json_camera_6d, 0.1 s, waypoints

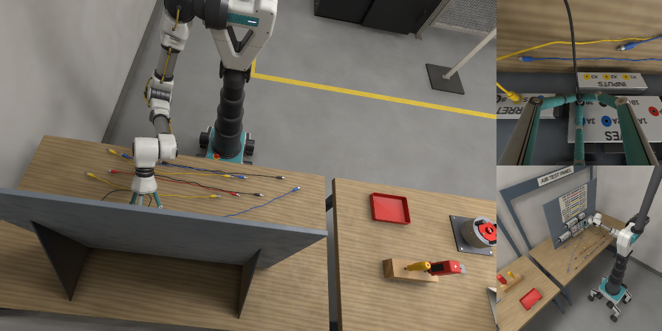R -377 219 998, -14 93 33, 88 27 -40, 13, tips 0 -12 200, 10 6 198, -14 8 199. Base. Camera 1964, 13 -44 -89
{"arm": {"position": [-0.377, 0.219, 0.998], "rotation": [0.461, -0.231, 0.857, 0.876, 0.274, -0.397], "gripper": 0.013, "thumb": [0.000, -0.012, 0.200], "index": [0.010, 0.006, 0.198], "middle": [-0.014, 0.008, 0.199]}, "base": [0.000, 0.000, 0.000]}

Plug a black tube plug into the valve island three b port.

{"arm": {"position": [-0.377, 0.221, 0.996], "rotation": [0.459, -0.225, 0.859, 0.877, 0.271, -0.397], "gripper": 0.000, "thumb": [0.000, -0.004, 0.197], "index": [0.003, -0.001, 0.195], "middle": [-0.013, 0.008, 0.199]}, "base": [0.000, 0.000, 0.001]}
